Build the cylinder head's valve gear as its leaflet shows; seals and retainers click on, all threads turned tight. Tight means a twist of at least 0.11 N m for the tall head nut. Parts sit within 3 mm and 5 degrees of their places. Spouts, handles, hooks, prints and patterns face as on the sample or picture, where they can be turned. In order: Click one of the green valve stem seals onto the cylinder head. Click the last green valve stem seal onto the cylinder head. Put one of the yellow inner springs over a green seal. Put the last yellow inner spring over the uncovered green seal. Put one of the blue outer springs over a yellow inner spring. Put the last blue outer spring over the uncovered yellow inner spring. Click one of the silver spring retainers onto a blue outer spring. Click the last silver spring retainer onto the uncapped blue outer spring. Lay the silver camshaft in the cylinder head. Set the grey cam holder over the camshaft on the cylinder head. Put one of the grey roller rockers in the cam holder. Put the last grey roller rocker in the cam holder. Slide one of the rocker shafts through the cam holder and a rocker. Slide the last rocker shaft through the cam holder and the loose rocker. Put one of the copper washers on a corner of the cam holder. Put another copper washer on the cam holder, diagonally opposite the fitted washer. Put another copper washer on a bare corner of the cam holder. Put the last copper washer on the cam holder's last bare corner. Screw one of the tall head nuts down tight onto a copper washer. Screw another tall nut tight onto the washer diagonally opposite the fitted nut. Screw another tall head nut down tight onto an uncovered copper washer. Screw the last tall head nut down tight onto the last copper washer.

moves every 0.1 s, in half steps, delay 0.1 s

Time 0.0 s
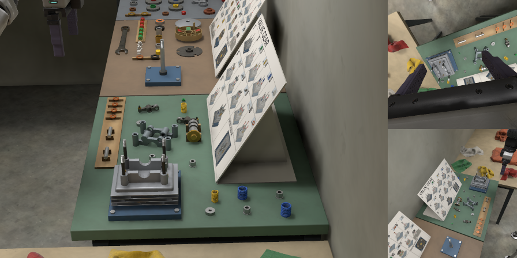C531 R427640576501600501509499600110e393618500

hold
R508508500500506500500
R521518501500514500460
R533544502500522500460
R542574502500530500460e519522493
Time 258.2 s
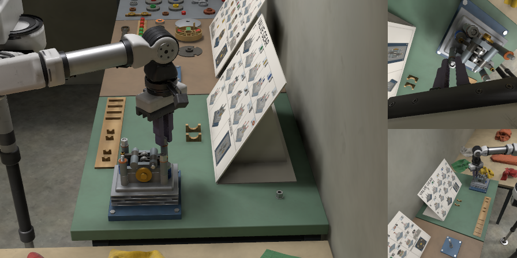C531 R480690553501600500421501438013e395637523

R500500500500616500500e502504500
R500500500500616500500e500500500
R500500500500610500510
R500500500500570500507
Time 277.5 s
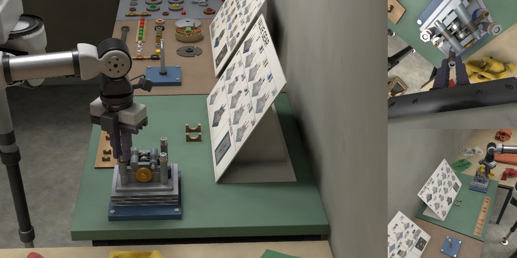C531 R459690537501600500589499455013e369636526

R498502500500616500500e500502500
R498502500500616500500e498500500
R498502500500616500500e500496502
R498502500500616502500e501510496
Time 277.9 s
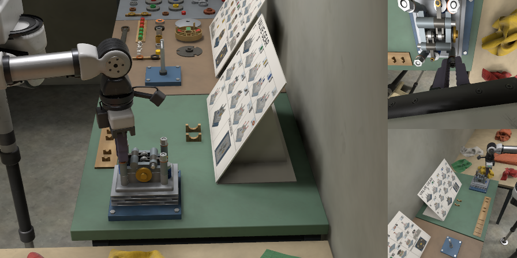C531 R459690537501600500516500401013e368637526

R498502500500616502500e500500500
R498502500500616500500e502498501
R498502500500616500500e499496502
R498502500500616502500e501510496
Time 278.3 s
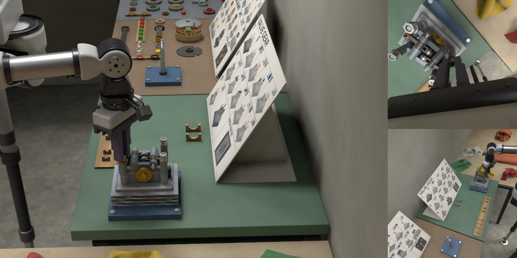C531 R459690537501600500438500422013e369636526

R498502500500618502500e500500500
R498502500500618500500e501506498
R498502500500616500500e498498500
R498502500502608501510e500494502
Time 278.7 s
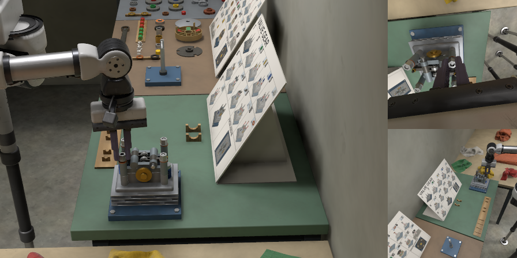C531 R459690537501600500400501494013e369637526

R498502500500570502507
R498502500500528500500
hold
R500500500
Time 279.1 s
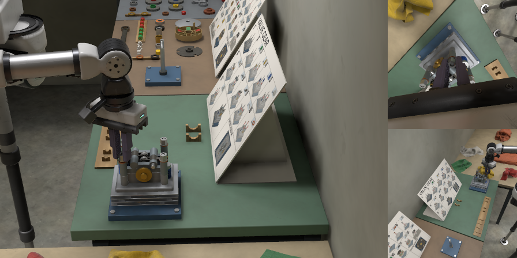C531 R459690537501600500410501544014e368635527

hold
R500500500500492500500e503510495
R500500500500452500500e506524490
R500500500500410500500
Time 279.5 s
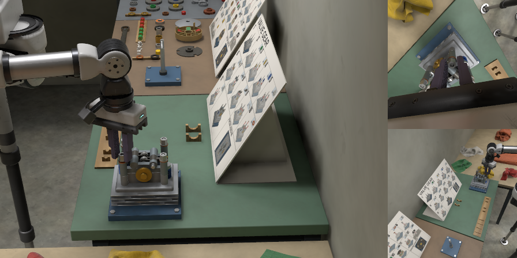C531 R459690537501600500410501544020e368636526

R502500500500388500500
R502498500500384500500
R500500500500384500500
R500500500500384500500e504522493
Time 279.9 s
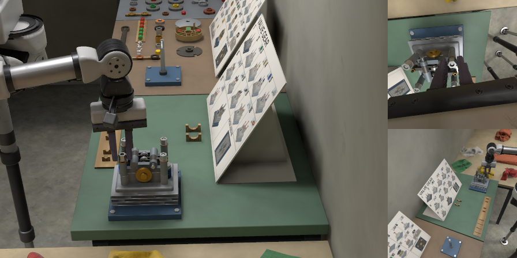C531 R459690537501600500404501473020e370644523

R500500500500384500500e503510497
R500500500498384500500e501506498
R500500500500384498500e500496502
R500500500500384500500
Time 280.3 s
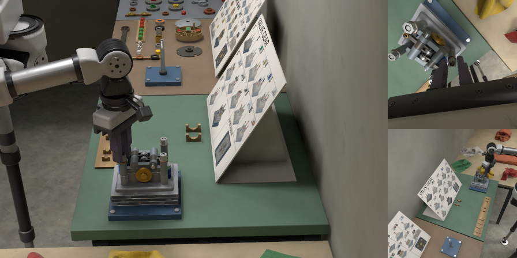C531 R458690537500600500446501416020e371648522

R500500500500384500500e498496500
R502500501500382500500e498502499
R500500500500384500500e498498500
R500500500500384500500e498500500
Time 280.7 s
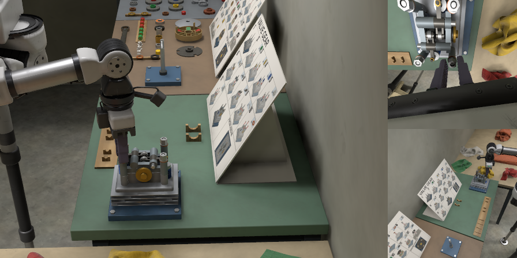C531 R459690537501600500527500404020e370647522

R500500500500384500500e502502500
R500500500500384500500e498498500
R500500500500384500500e500506498
R500500500500382500500e499492502
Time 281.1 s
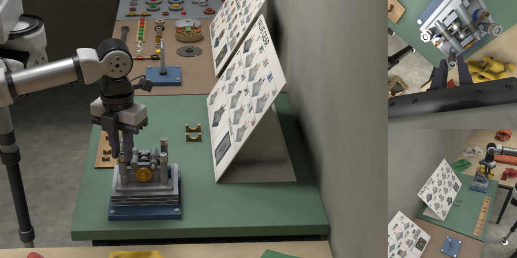C531 R459690537501600500590499455020e371648522

R500500500500382500500
R500500500500392500500e502502500
R500500500500430500500
hold
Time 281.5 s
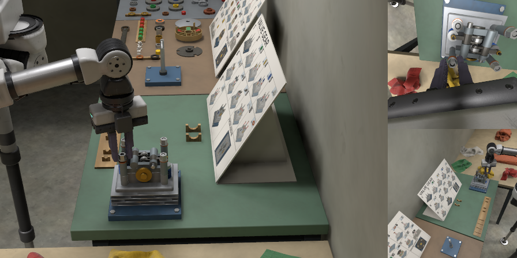C531 R459690537501600500589499545020e371648522

R500500500500496500500
R500500500500500500480
hold
hold
hold
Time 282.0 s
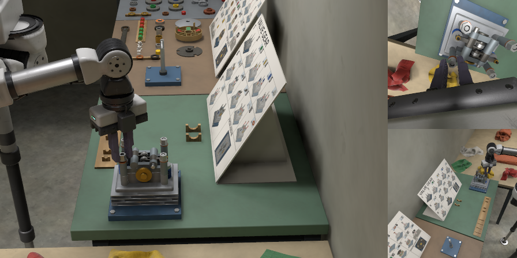C531 R459690537501600500583499556020e371648522

hold
hold
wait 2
R500502500500544500500e495482505
R500502500500588500500
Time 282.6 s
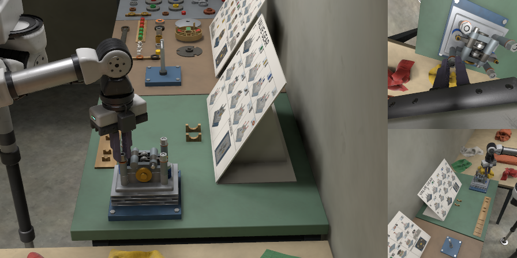C531 R459690537501600500583499555013e371648522

R500502500500608500500
R500502500502610500500e492456517
R498502500502610500500
R498502500500610500500e496476509
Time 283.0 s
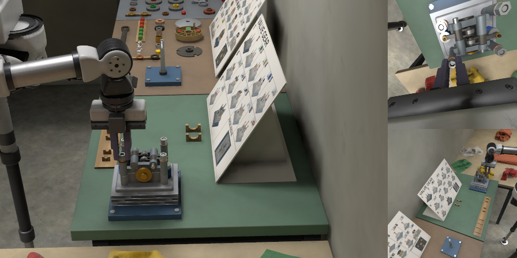C531 R459690537501600500599499489013e369640525

R498502500500610502500e499492502
R498500500500610502500e501504498
R498500500500610500500e500502500
R498500500500610500500e499494502
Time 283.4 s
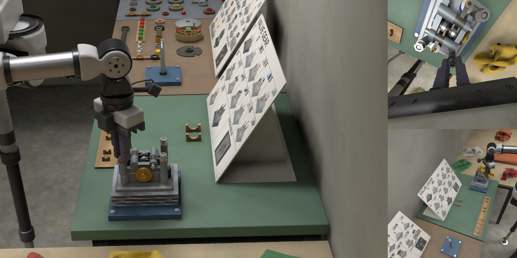C531 R459690537501600500562499422013e369637526

R498500500500610502500e500498500
R498500500500610502500e500498500
R498500500500610500500e500506498
R498500500500610500500e500500500
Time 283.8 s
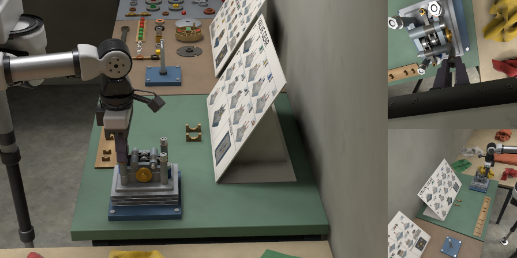C531 R459690537501600500488500401013e369637526

R498500500500610502500e501506498
R498500500500610502500
R498500500500610500500e500502500
R498500500500610500500e498500500
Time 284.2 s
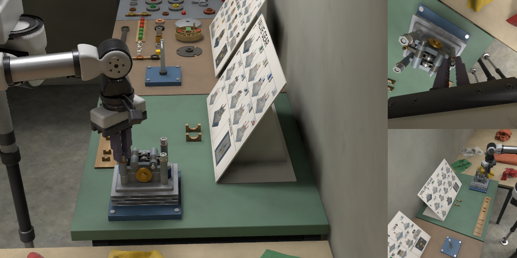C531 R459690537501600500421501439013e369636526

R498500500502610500500e501512496
R498500500502610500500e498500500
R498500500502610500500e500500500
R498500500500610502500e500494502
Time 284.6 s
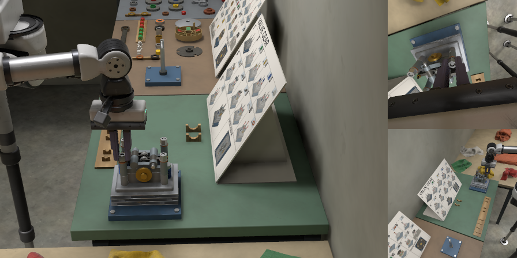C531 R459690537501600500400501504013e368637526

R498500500500610502500e501490504
R498500500500602502510e501504498
R498500500500566500507
hold
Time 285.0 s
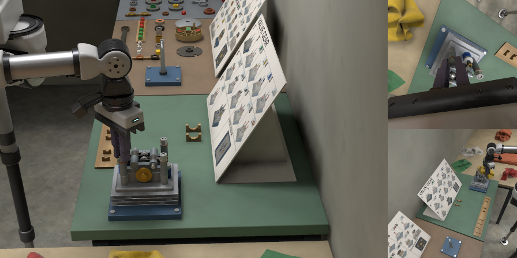C531 R459690537501600500432501573013e368636526

hold
R500500500500492502500
R502500500500454500500
R502500500500410500500e506542484
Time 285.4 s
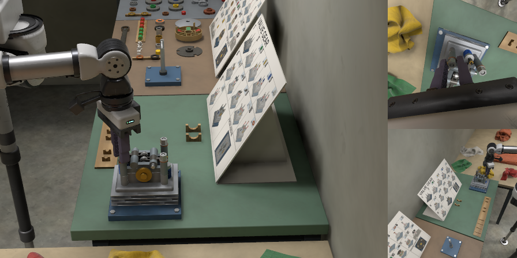C531 R458690537501600500446501584020e368636526

R500500500500388500500
R500500502500384500500
R502500500500384500500
R500500500500384500500e503514495
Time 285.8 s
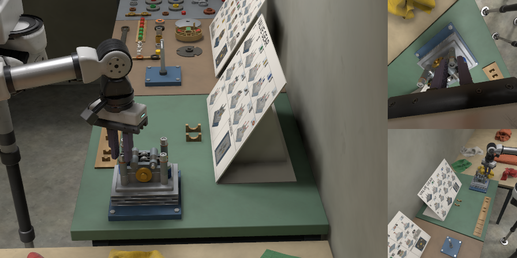C531 R458690537501600500404501528020e370645523

R500500500500384500500e500506498
R500498500500382500500e500498500
R500500500500382500500e500500500
R500500500500384500500e500500500
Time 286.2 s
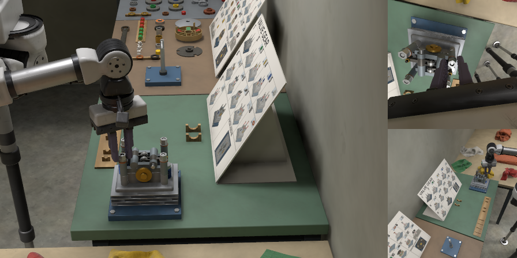C531 R458690537501600500415501448020e370647522

R500500500500384500500e498498500
R502500500500384500500
R500500500500384498500e499496502
R500500500500384500500e498500500
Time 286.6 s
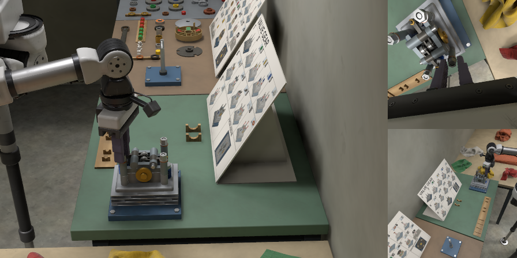C531 R458690537500600500472500404020e371648522

R498500500500384500500e499494502
R500500500500382500500e500500500
R500500500500384500500e500504498
R500500500500384500500e500498500
